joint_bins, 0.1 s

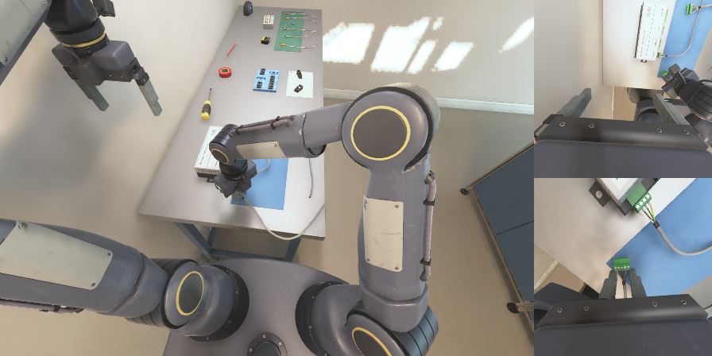R joints -41 51 13 93 -27 56 18, 350 135 890, 0 1 -100, 79 -62 0, 21. L joints 2 1 0 77 -20 100 -5, 375 346 1173, 0 0 -100, 0 -100 0, 110. Torso joints 472. Camera 42 11 1473, 54 7 -84, 13 -99 0

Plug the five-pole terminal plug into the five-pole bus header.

133 129 131 119 127 136 112 0 128 128 128 128 128 128 128 255 128
